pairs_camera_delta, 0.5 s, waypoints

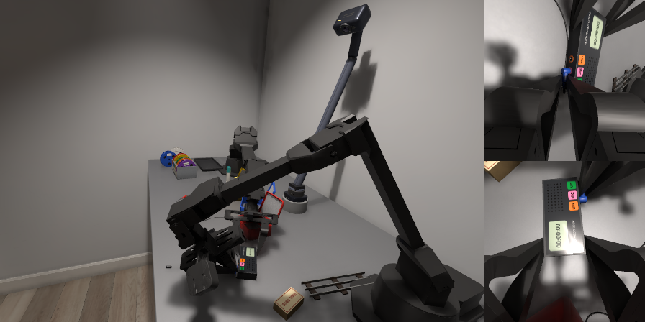R 17 244 597, -10 93 -36, -99 -9 5, 43. L -19 258 524, 51 74 44, 85 -50 -14, 5. Camera 408, 7 -96 -27

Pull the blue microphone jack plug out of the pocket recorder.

R: position x=-1 y=+0 z=+0 rotation rx=+0.1 ry=-0.1 rz=+0.1 grip=-10 | L: position x=-7 y=-2 z=+0 rotation rx=-0.1 ry=-0.8 rz=+0.8 grip=-5
